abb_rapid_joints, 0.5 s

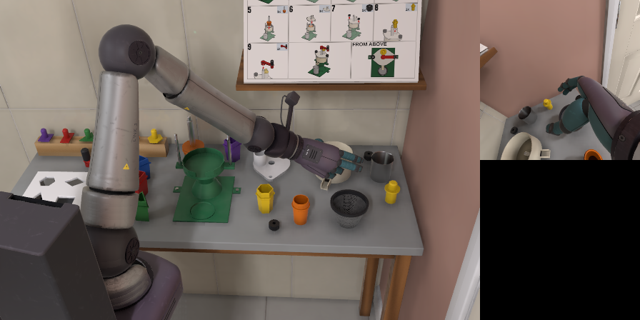R joints 1 34 -34 110 72 -22 31, 521 -370 198, 72 -34 -61, -42 -91 0, 78, tips 15 0 125, 23 93 126, 6 93 125, -10 40 66, -21 39 59. Torso joints 638. Base. Camera -479 -457 952, 75 26 -61, 29 -96 -5
MoveAbsJ [1.4,34.1,-34.1,109.9,72.3,-22.2,30.8], vmax, fine, tool0;
g_MoveTo 77.9;
Set_thumb [15.1,0.2,124.6];
Set_index [23.4,93.2,125.6];
Set_middle [6.0,93.0,125.4];
Set_ring [-10.2,40.3,66.2];
Set_little [-21.0,39.1,59.4];
Set_torso [637.9];
Set_base [0.0,0.0,0.0];

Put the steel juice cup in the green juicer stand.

MoveAbsJ [13.7,49.4,-25.6,93.4,56.2,-20.7,45.8], vmax, fine, tool0;
g_MoveTo 78.0;
Set_thumb [15.1,0.1,124.6];
Set_index [23.4,93.1,125.5];
Set_middle [6.0,93.2,125.4];
Set_ring [-10.3,40.3,66.2];
Set_little [-21.3,39.1,58.8];
